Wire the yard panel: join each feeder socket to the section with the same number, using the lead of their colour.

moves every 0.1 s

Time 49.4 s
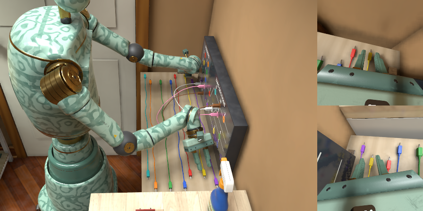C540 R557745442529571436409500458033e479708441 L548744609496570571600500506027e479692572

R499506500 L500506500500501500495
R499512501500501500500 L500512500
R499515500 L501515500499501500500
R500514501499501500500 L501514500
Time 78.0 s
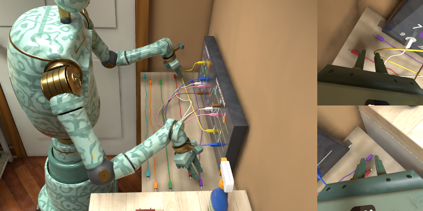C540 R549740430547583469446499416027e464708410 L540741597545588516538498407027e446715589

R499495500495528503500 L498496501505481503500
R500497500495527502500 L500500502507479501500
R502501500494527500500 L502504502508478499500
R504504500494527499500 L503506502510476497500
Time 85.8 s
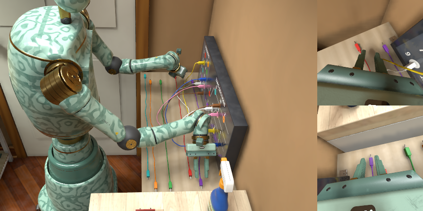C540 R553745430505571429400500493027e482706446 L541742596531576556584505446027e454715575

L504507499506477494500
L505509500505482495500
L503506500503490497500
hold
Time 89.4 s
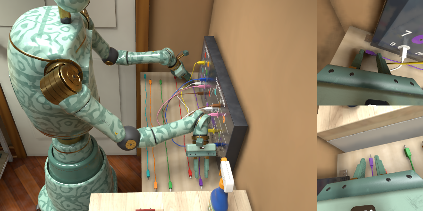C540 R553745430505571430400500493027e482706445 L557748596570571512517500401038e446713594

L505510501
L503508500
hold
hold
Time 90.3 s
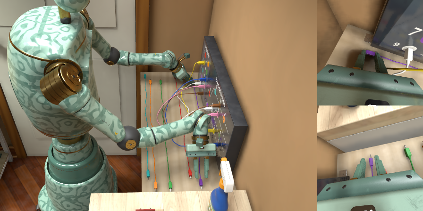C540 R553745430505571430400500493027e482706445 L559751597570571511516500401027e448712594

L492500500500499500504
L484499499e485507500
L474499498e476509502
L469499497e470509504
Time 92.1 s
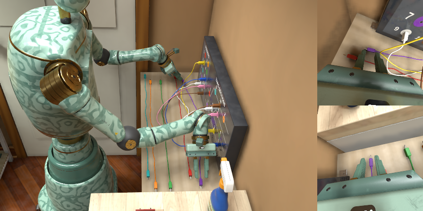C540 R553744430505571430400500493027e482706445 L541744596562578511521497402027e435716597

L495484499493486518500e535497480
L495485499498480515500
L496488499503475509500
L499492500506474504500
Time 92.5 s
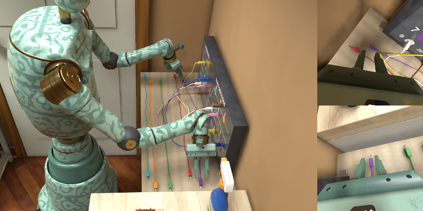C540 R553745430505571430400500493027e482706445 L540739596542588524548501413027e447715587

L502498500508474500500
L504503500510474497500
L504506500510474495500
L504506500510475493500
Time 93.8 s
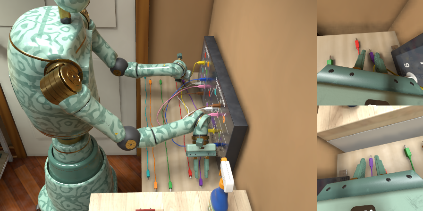C540 R553745430505571430400500493027e482706445 L544744596521570568595500469027e460711568

L509510503
L508513503
L504515501
L502513500499500499500
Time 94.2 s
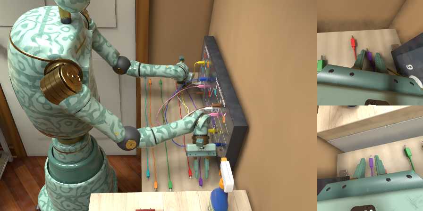C540 R553745430505571430400500493027e482706445 L547750597521571567595500470030e463709569

L501510500
L500505500500500500500
hold
hold
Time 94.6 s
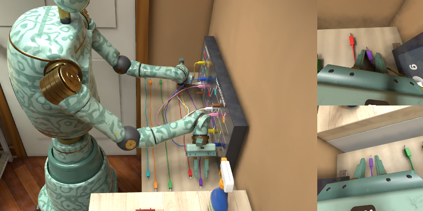C540 R553745430505571430400500493027e482706445 L547752597522571567595500470030e464709569

L499502500499500500470
hold
hold
L499502501500500501500
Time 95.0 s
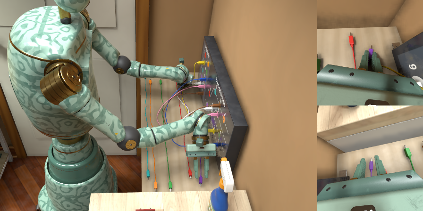C540 R553745430505571430400500493027e482706445 L548752597522571567595499470011e464709569

hold
hold
R501504505500495500500
R503509510500490500500
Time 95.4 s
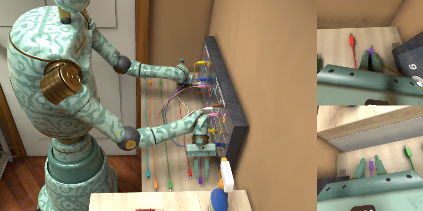C540 R553745430507571430400500490027e481707445 L548752597522571567595500470011e464709569

R503514509499488500500
R501516505499491500500
R500514503500495500500
R500510501
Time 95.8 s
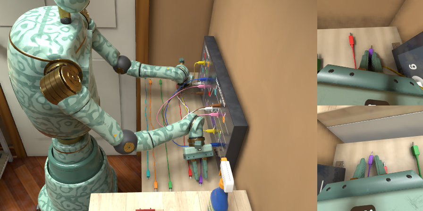C540 R554751433516570431403500477027e479708442 L548752597522571567595499470011e464709569

R500505501
R500502501
hold
R500501501501500500473
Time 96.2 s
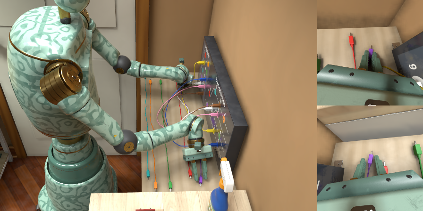C540 R554752433516570431403500477027e479708442 L548752597522571567595499470011e464709569

hold
hold
hold
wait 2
R496491502 L498498500
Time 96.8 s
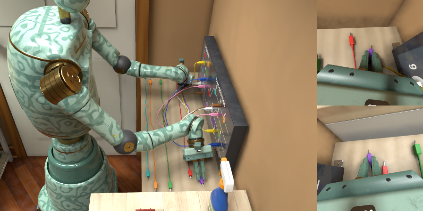C540 R554752433516571431403500477011e479708442 L548752597522571567595499470011e464709569

R490481504500499500500 L497494499
R484471508499495500500 L496490499
R480466513499489500500 L496488499499501499500
R477464520499481500500 L496487498495506497500
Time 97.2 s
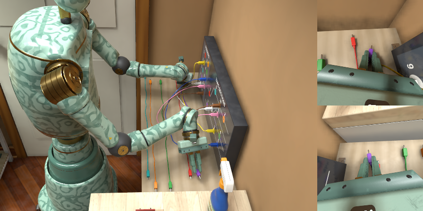C540 R548742437522571433405500469011e472713442 L546749596522571566595499469011e462710569

R476465524499476500500e475513489 L496487498491512496500
R477468526499475500500 L496488498488518494500
R479472526500477500500 L497489497486522493500
R480475529500478500500 L498490496484524492500
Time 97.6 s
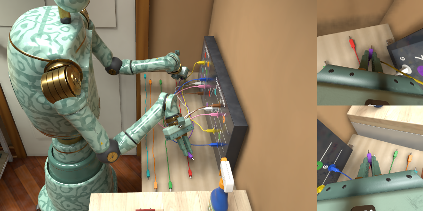C540 R539729448544571444421500439011e463718438 L545744595541578546585486449011e451716577

R480476531499479500500 L499489495483524492500
R479477536499478500500 L500489493483523491500
R479478541500478500500 L501489490483523491500
R480482549500477500500 L503490488483523490500
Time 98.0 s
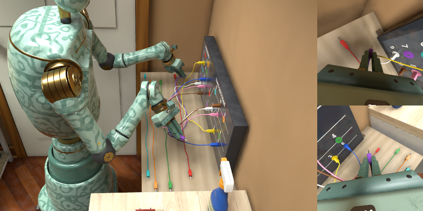C540 R531719463559571461444500417011e458720440 L545739592561579510561462430011e442717589

R481485555500477500500 L504490487483523490500
R484491562500477500500e508497517 L505490486484522489500
R487497567500478500500e514494517 L506489486486520489500
R494505570500480500500e521490517 L507489485488517489500
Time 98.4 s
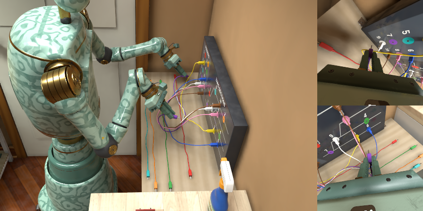C540 R524715489568570481474499404011e461719447 L546735586569567473530439427011e438714599

R501512570500482500500 L507489485490513489500
R511519565501484501500 L507489485494509490500
R520525560501487501500 L507490485497507491500
R531529549501490500500 L506491485499504494500e503504491
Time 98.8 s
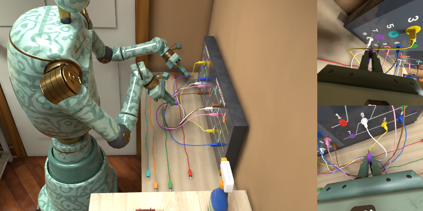C540 R528723516570571496495499400011e473712454 L549730580572554456510429430011e438714599

R540530538501492500500 L505493485499502496500
R543526525501495500500 L507496490
R543521516501497500500 L510498496
R538516510 L511500500
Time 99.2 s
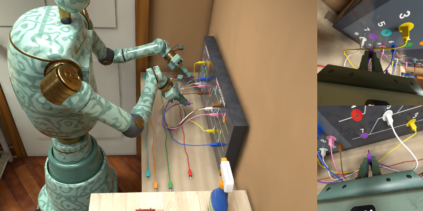C540 R546734528571571501503499400011e485702459 L552728576573550455506429430011e441714596

R533511505 L509500500
R525506502 L507500500
R519503501 L504500501
R511501500 L502499501
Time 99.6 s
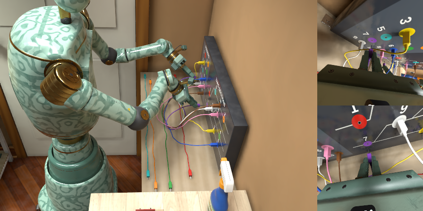C540 R557738529571571502504499400011e489696462 L556729576573551455506429430011e444713595

hold
hold
hold
R503499499 L502500501
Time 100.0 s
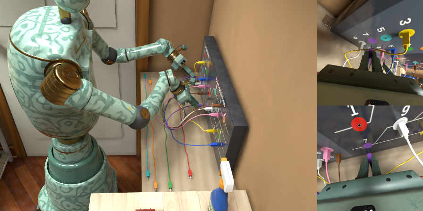C540 R558738529571571502504499400011e490696462 L556729576573551455506429430011e444713595

R505498499 L504499502
R506498500 L506499502
R506498501 L506499501
R506499500 L506499500
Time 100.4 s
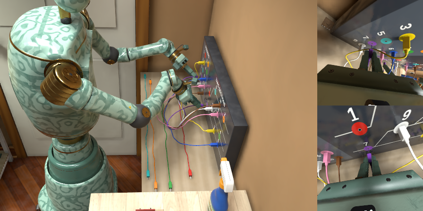C540 R560738529571571502504499400011e490694463 L558728577573551455506429430011e446712595

R506500500 L506500500
R506500501 L507500500
R507499501 L507499500
R506499500 L505499500
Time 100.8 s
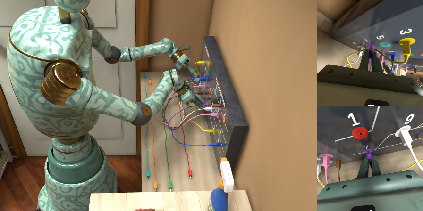C540 R563738529570571502503499400011e491693464 L561729577573551455506429430011e449711595

hold
hold
hold
R506500500501500498500 L506500500500499499500
R510501501501500497500 L510501499500498498500
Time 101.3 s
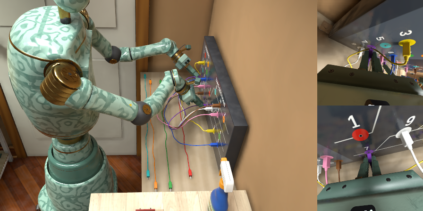C540 R563738529571571502503500400011e491692465 L561729577573551455506429430011e450711595

R513502501500500496500 L512501499500497498500
R513503501 L514502499500497498500
R512503501500499497500 L513502499500498498500
R511502501
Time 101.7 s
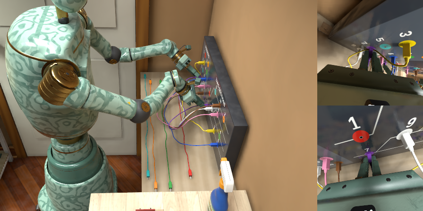C540 R564738529572569502503499400011e491691466 L562729577575550457507429430011e451711594

R508502501501500499500 L509501499499500499500
R504501501501500500500 L505500500499500500500e502500497
R502500500501500501500 L502500500499500501500
R500499500 L501499500500500501500
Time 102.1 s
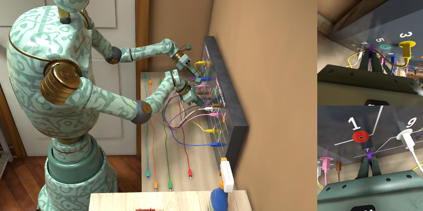C540 R564738529571570502503500400011e492692465 L562729577574550455506429430011e450711594

R500499499500499501500 L501499500
L501499499500500500500
hold
hold
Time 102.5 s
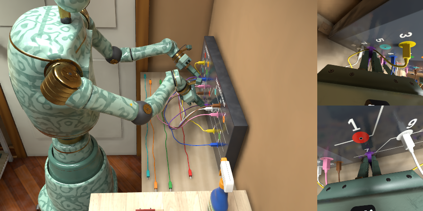C540 R564738529570571503504500400011e492692465 L562729577574551455506429430011e450711594

R502500500500501498500 L504500499500499499500
R504501500 L507501499
R505501500500500498500 L511501499500498498500
R506501501 L514502498500497497500
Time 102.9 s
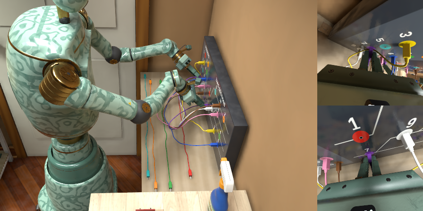C540 R564738529572570502504499400011e491692465 L562729577575550456506429430011e451711594

L514502498
R505501501 L513502499
R504501501 L509501499499499500500
R503501501 L505500500499500501500
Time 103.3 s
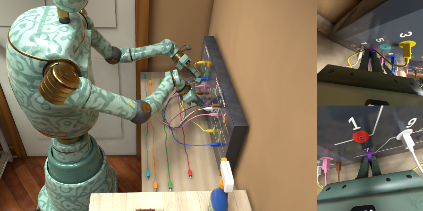C540 R564738529572570502504499400011e491692465 L562729577574550456506429430011e450711593

R502500500501500500500 L502500500
R502500500 L501500500500500500500
R502500499500500500500 L501499499
R502500499
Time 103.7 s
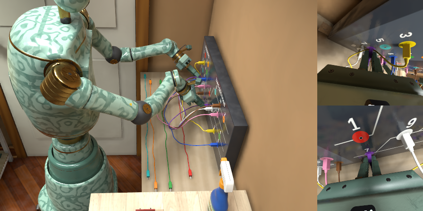C540 R564738529571570502504500400011e492692465 L562729577574551455506429430011e450711594

hold
hold
L495499499
L487499499
L477498500
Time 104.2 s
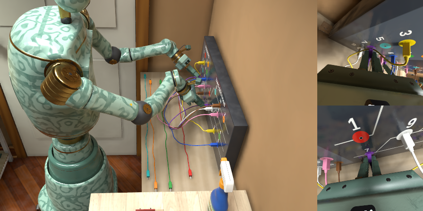C540 R564738529571570502504499400011e491692465 L561729577574550456507429430011e448712594

L468497501e473509507
L467496505500501501500e471507508
L468494507e470505510
L471493508
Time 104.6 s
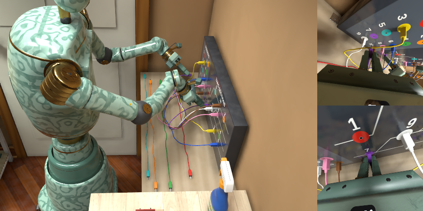C540 R564738529571570502504500400011e491692465 L547727579574551455507429430011e436715598

L475494508
L481496506
L487497504
L493498502
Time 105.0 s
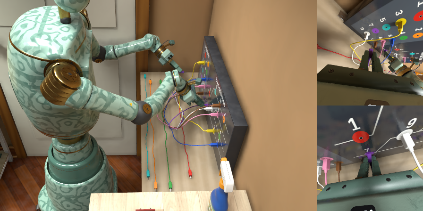C540 R564738529571570502504500400011e492692465 L539725582574551455507429430011e428715602

hold
hold
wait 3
L501501501
hold
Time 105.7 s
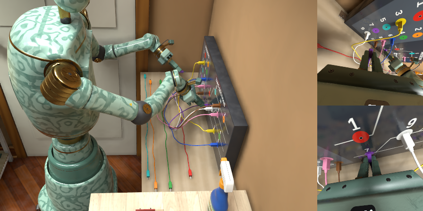C540 R564738529571570502504500400011e492692465 L539725582574551455507429430011e428714602

L500500500
hold
hold
L509500502
L518501504
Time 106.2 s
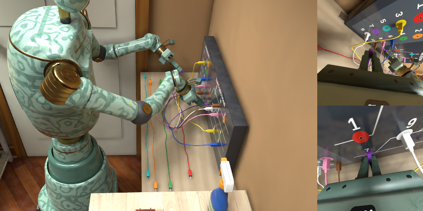C540 R564738529571570502504500400011e492692465 L541725583574551455507428430011e429714602

L524501505
L526501504e526496494
L527501503500501499500
L526502500
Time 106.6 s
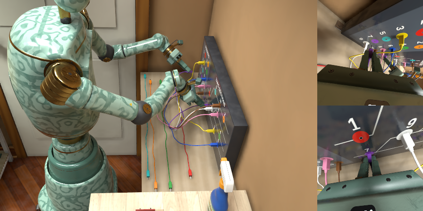C540 R564738529571570502504500400011e491692465 L552726584573550454505428430011e440712601

L520505492
L514507485
L507506483
L503504486
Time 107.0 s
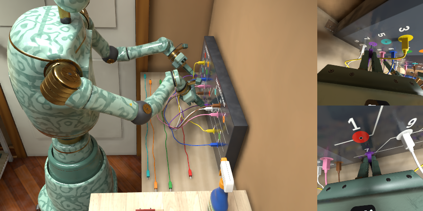C540 R564738529571570502504500400011e491692465 L557728578573550454505429430011e445712597

L500502492
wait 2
L500500500
hold
L502500500
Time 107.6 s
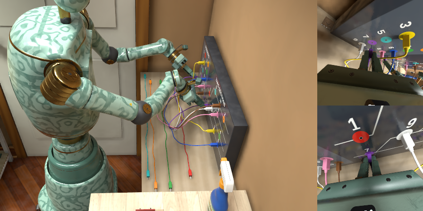C540 R564738529571570502504500400011e491692465 L557729577573550454505429430011e445712596

L503500500
L504500500
L504500501
L504500501
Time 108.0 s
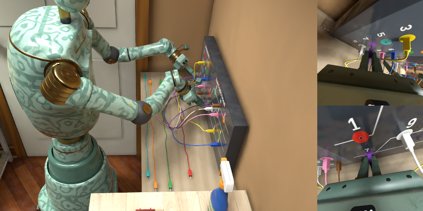C540 R564738529571570502504500400011e491692465 L559729577573550454505429430011e447712595

L505499500
L506499500
L507500500
L505500500
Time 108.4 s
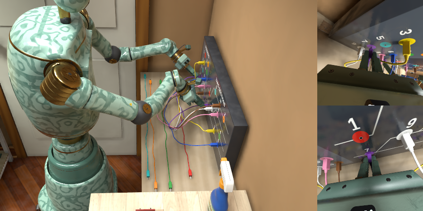C540 R564738529571570502504500400011e491692465 L561729577573550454505429430011e449711595

hold
L502500500
hold
L503500500
R502500500 L506500500500499499500
R504501500500500499500 L510501500500498498500
